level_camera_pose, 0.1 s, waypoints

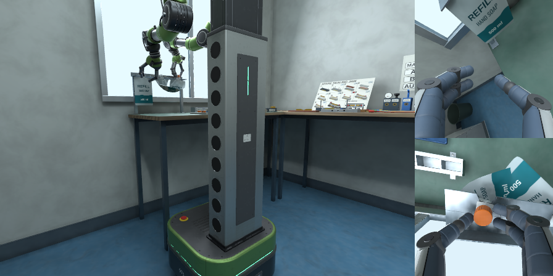R -223 -245 1636, -1 100 -1, -62 -1 -78, 28, tips 0 -24 145, 12 22 147, -12 21 146. L -364 -182 1284, -56 66 49, 80 59 11, 32, tips 0 25 146, 12 -24 147, -12 -24 147. Base. Camera 864, 0 15 99, 100 1 0
R444439659499600499438499422028t500500500i500500500m500500500 L409455571444566549580559511032t500500500i500500500m500500500 B500500500

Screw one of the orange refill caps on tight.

R445439659500600500515500401033t500498500i500502500m500503500 L409455571444566550580559511031i500500499
